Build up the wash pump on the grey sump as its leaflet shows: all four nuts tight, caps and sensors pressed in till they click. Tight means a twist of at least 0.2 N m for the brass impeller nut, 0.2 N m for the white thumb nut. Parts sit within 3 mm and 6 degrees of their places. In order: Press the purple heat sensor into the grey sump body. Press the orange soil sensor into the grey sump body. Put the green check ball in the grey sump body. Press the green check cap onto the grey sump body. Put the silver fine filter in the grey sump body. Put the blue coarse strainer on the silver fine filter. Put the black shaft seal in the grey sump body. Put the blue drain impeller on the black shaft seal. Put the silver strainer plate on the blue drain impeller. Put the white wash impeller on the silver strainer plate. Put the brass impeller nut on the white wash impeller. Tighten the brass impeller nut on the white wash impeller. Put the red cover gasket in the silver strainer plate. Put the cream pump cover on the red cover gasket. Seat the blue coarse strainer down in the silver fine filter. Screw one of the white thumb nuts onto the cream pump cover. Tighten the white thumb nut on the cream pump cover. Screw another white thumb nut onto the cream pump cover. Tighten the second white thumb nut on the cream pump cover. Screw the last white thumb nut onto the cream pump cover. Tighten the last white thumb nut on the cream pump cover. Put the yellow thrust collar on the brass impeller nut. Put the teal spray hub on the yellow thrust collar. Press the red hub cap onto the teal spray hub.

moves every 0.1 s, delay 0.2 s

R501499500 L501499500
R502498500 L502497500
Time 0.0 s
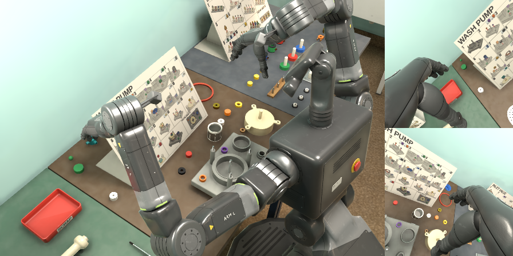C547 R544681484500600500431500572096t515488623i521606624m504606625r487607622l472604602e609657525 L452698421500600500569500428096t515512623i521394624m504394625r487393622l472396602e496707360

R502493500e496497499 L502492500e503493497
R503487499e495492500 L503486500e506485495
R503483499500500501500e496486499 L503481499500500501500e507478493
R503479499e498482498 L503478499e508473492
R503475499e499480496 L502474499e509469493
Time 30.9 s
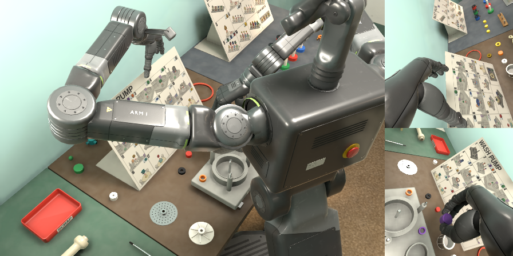C547 R531727476497600497401497484016t515530624i523561626m506562625r490543556l478542551e615657530 L475687494500600500472500404096t515512623i521394624m504394625r487393622l472396602e443647398

R501528500
R501542499t502519494i498487495m500493497
R501546500
R501545500
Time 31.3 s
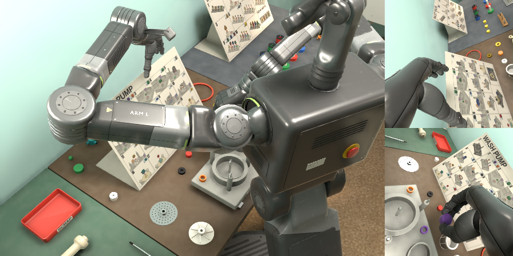C547 R531737476498600497401497484016t516530624i524561626m507562625r490543555l478542551e614666530 L475687494500600500472500404096t515512623i521394624m504394625r487393622l472396602e443647398

R501539500500499501500t503521493i497486495m500492497e499530496
R501531499t503524491i497485494m500491496
R501523499
R502512499
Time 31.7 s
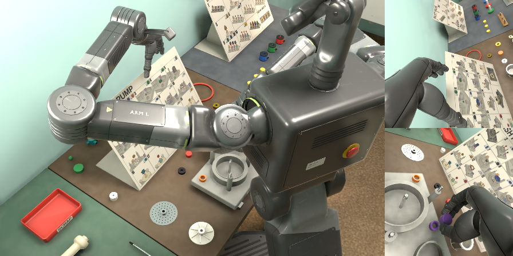C547 R531754476497600497402497483016t515530624i524560626m506561625r490543555l478542551e614679529 L475687494500600500472500404096t515512623i521394624m504394625r487393622l472396602e443648398

hold
hold
R501499500
hold
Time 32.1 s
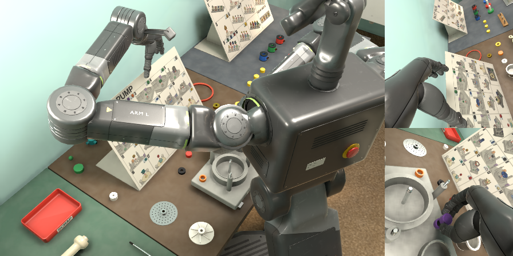C547 R531757476497600497402496483016t515531624i524560626m506562625r490543555l478542551e614682528 L475687494500600500472500404096t515512623i521394624m504394625r487393622l472396602e443647398

R502501500501500500500
R503502499503500500500
R503502499
R502501499
R502502500
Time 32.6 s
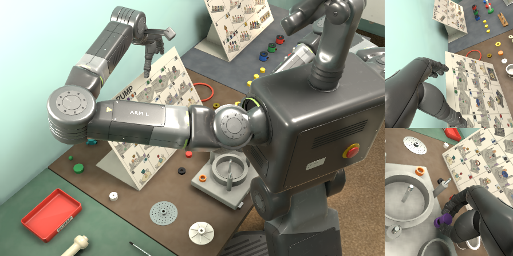C547 R532758476497600499402497483016t515531624i524560626m506562625r490543555l478542551e614683528 L475687494500600500472500404096t515512623i521394624m504394625r487393622l472396602e443647398

R502503500
R501503500
R501503499
R501503499
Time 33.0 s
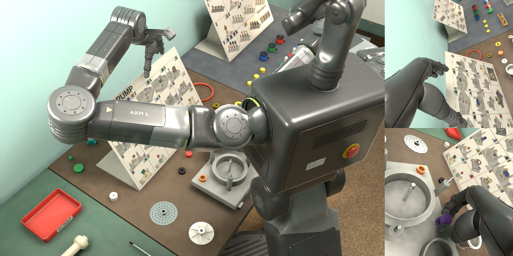C547 R532759476497600499401497483016t515531624i524560626m506562625r490543555l478542551e615684528 L475687494500600500472500404096t515512623i521394624m504394625r487393622l472396602e443647398

R501503500
R501503500
R501503499
R501503499
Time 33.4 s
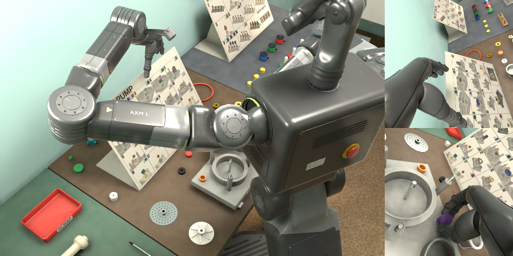C547 R532761476497600499401497483016t515531624i524560626m506562625r490543555l478542551e615686527 L475687494500600500472500404096t515512623i521394624m504394625r487393622l472396602e443647398

R501504500
R501505500
R501506500
hold
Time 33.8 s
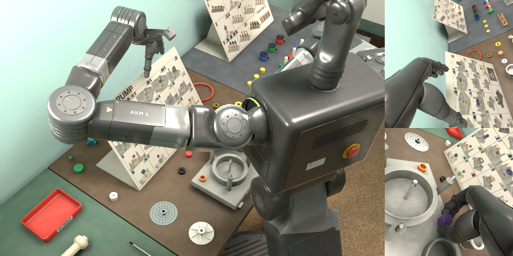C547 R532762476497600499402497483016t515530624i524560625m506561625r490543555l478542551e615686527 L475687494500600500472500404096t515512623i521394624m504394625r487393622l472396602e443647398

hold
R502503500
R502500500
R502498500
R501497500
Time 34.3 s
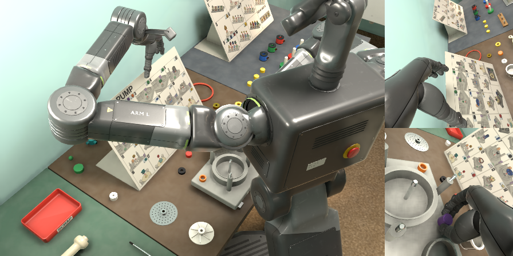C547 R532762476497600500402497483016t515530624i524560625m506561625r490543555l478542551e614686527 L475687494500600500472500404096t515512623i521394624m504394625r487393622l472396602e443648397

R501496500
hold
hold
R501498500
R501499500t502517495i498490497m500494497
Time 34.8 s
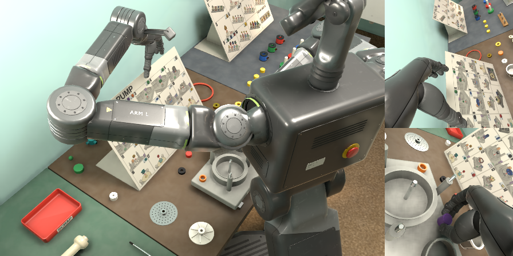C547 R532762476497600499401497483016t515530624i524560625m507561625r490543555l478542551e615686527 L475687494500600500472500404096t515512623i521394624m504394625r487393622l472396602e443647398

Rt501506499i499497499m500498499
Rt500499500i500501500m500501500
Rt500499500i500501500m500501500
Rt500498500i500501500m500502500
Rt500498500i500502500m500502500
Rt500495500i500507500m500506500r500499501l500499501
Rt500495500i500508500m500506500r500499502l501497503
Rt500497500r500500505l501497504
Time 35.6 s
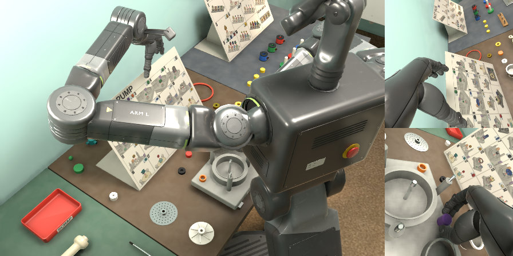C547 R532761476497600499401497483025t515526624i524565626m507566625r490543556l478542551e615686527 L475687494500600500472500404096t515512623i521394624m504394625r487393622l472396602e443647398

Rr500499504l500500504
R502498499r500498507l500500503
R502493499r500499505
R501487500r500499504l501500502
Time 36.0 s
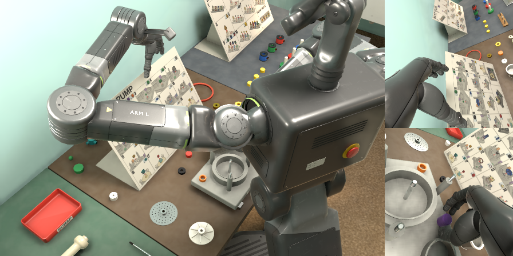C547 R532761476497600499401497483033t515523624i524571626m507570625r490541562l478540555e615686527 L475687494500600500472500404096t515512623i521394624m504394625r487393622l472396602e443648398

R501478504500499500500r500500502e498477505
R502473507500498500500l500500502e501472506
R502480506e507492502
R501491501e513519497
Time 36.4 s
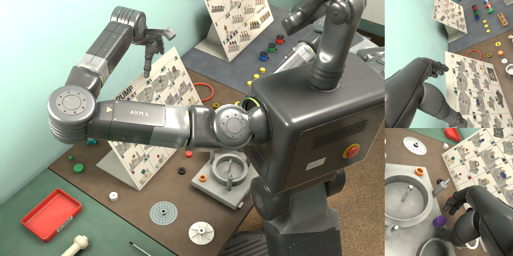C547 R532754478497600500402497482033t515523624i524571626m507570625r490540566l478540558e615679529 L475687494500600500472500404096t515512623i521394624m504394625r487393622l472396602e443647398

Rl501500501e516535493
Re516537491
R502500500e515539488
Rl500499501e514539485
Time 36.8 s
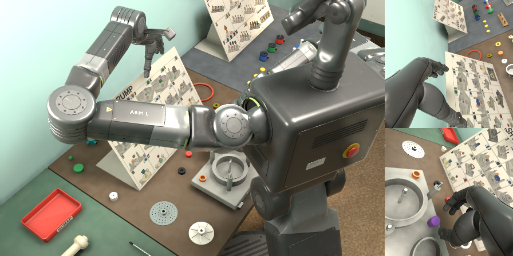C547 R532752478497600499402497481033t515523624i524571626m507570625r490540566l479540559e621689527 L475687494500600500472500404096t515512623i521394624m504394625r487393622l472396602e443647398

Re512538483
Re511538480
Re509538478
Re507536476
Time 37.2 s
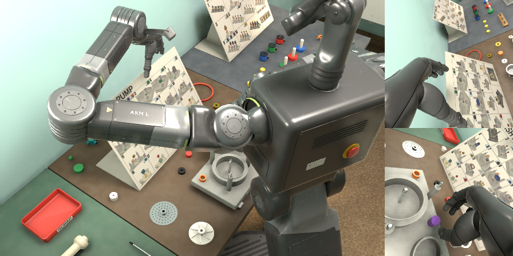C547 R532752478497600499402497481033t515523624i524571626m507570625r490540566l478539560e626705520 L475687494500600500472500404096t515512623i521394624m504394625r487393622l472396602e443648398

R501499500t500499500m500501500e505535474
R502499512500494500500t500495500i500504499m500505500e506516487
R504500528500486499500
R506501540501481499500t500497500i500504500
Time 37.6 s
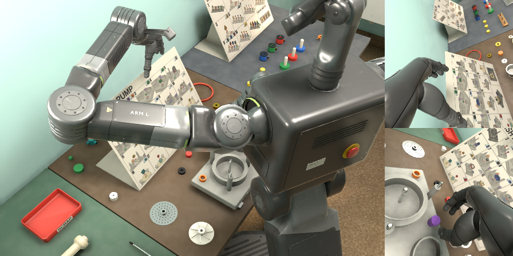C547 R532752479497600499402497479035t515522624i524572626m507572625r490540566l478539560e629717512 L475687493500600500472500404096t515512623i521394624m504394625r487393622l472396602e443648398

R506503543500480500500
R506505542500480500500
R506506542500480500500
R506506540501479500500
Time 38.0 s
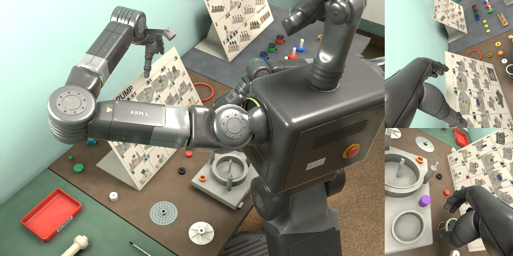C547 R534753496499600499412498453042t515519624i524576626m507575625r490540566l478539560e632708518 L475687494500600500472500404096t515512623i521394624m504394625r487393622l472396602e443648398

R506506541501479500500
R506506541501479500500
R506507540500479500500
R506508540500480500500
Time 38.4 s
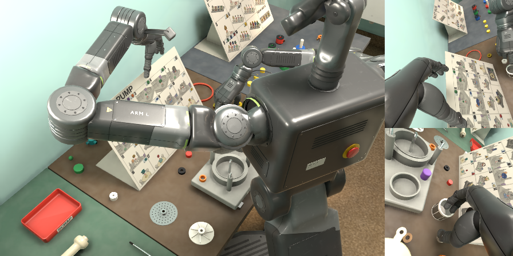C547 R536756513500600499429499430042t515519624i524576626m507575625r490540566l478539560e627704520 L475687494500600500472500404096t515512623i521394624m504394625r487393622l472396602e443648397

R505509538501480500500
R504510529501485500500
R504512519501490500500
R503510509
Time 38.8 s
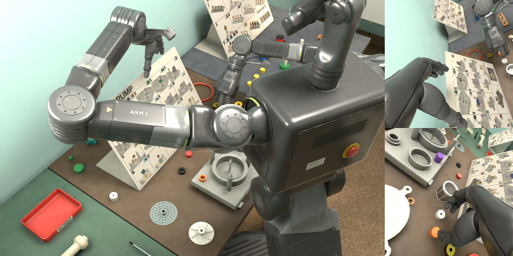C547 R538760528500600499450499414042t515519624i524576626m507575625r490540566l478539560e616702521 L475687494500600500472500404096t515512623i521394624m504394625r487393622l472396602e443648397

R502505503
hold
hold
hold
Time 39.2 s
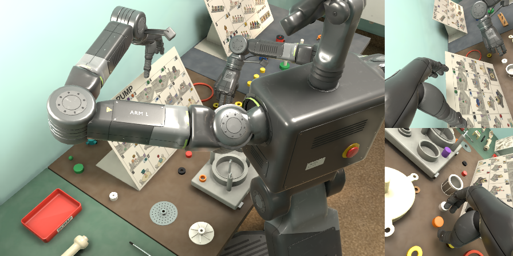C547 R538763530500600499453499412042t515519624i524576626m507575625r490540566l478539560e614702521 L475687494500600500472500404096t515512623i521394624m504394625r487393622l472396602e443648397

hold
hold
R502499500
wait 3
R500509500500499500500t500503500i500496500m500497500
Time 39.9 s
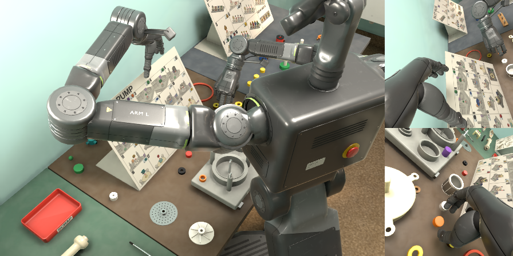C547 R538763530500600500453500412042t515519624i524576626m507575625r490540566l478539560e614702521 L475687494500600500472500404096t515512623i521394624m504394625r487393622l472396602e443648397

R499519499t501507499i499496499m500497499l500500499
R499522499t500503500i500498500m500498500l501500500
R500516499501500500500t500506499i500497499m500497499l501500499
R501509499t501513497i499493499m499493498r500500497l501501498
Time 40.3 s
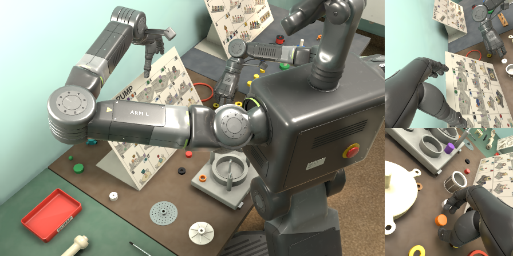C547 R538769530500600499453500411034t515523624i524572625m507572625r490540566l479539559e611705519 L475687494500600500472500404096t515512623i521394624m504394625r487393622l472396602e443648397

Rt500498500i500500501m500500501r500500501l500501500
Ri500502501m500502501r500500501l500500501
Rt499496502i501500500m500500501
Rt500502501i500494500m500495500
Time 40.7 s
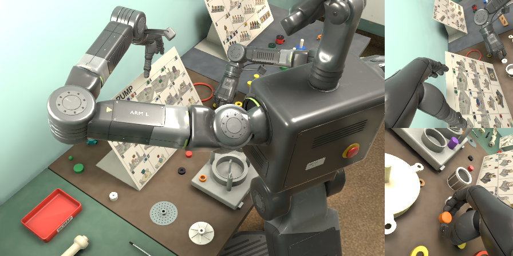C547 R538772530500600500453500412031t515525623i523571626m506571625r490540566l479540559e611706518 L475687494500600500472500404096t515512623i521394624m504394625r487393622l472396602e443648397

Ri500495500
Rt500505500i500495500m500495500
Rt500505500i500494500m500495500
Rm500495500
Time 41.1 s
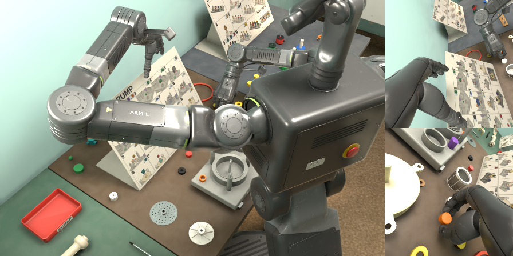C547 R538772530500600500453500412023t515527624i524565625m506565625r490540566l479539560e611706518 L475687494500600500472500404096t515512623i521394624m504394625r487393622l472396602e443648397

Rt500499500i500500499m500495500
Ri500501499m500495500
Rt500507498i499495499m500498499
R501497500t501518495i499490498m500496497r500500497l500500498
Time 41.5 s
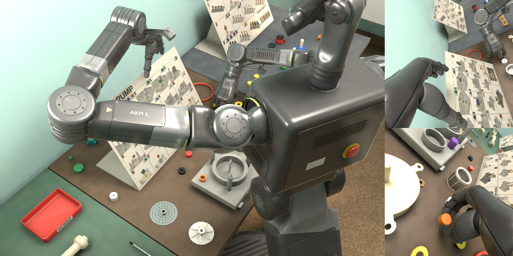C547 R538772530500600500453500412020t515527625i524564625m506560626r490540566l479539560e611706518 L475687494500600500472500404096t515512623i521394624m504394625r487393622l472396602e443648397

R501494500t501518495l501500497
R501489500t502518495i498490497m499494497r500500497
R501486499t503518495i498489497m499493497r500500497l501501497
R501485500r500500497
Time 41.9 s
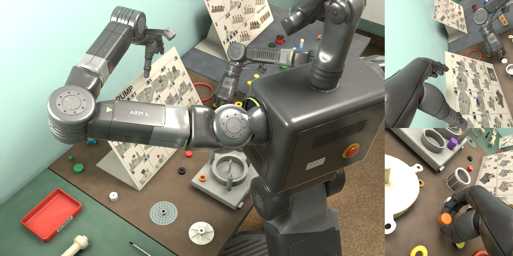C547 R538770530500600500453500412016t514530624i524562626m506561625r490540563l479539557e611705519 L475687494500600500472500404096t515512623i521394624m504394625r487393622l472396602e443648397

R502486500r500500497l500500498
R502490500r500500497l500500498
Re500495503
Ri497488496r500501497l500501498
